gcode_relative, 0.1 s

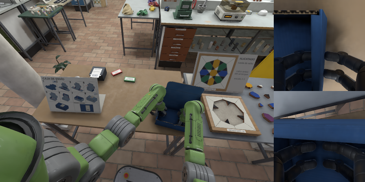R 532 -209 4, 21 -2 -98, -98 3 -21, 10, tips 18 -13 131, 18 13 131, -18 14 131, -18 -13 130. L 531 -42 20, -1 -16 -99, 5 99 -16, 9, tips 18 14 128, 18 -11 128, -18 -11 128, -18 15 128. Base. Camera 105 17 795, 60 14 -79, 22 -97 0

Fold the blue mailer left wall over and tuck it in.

T1 G91 G1 X0.0 Y0.0 Z0.0 A0.0 B0.0 C0.0 S10.4
T2 G91 G1 X0.1 Y0.3 Z0.7 A-0.4 B0.2 C0.0 S0.0
T2 M100 (ring) 0.0 -1.1 -0.4
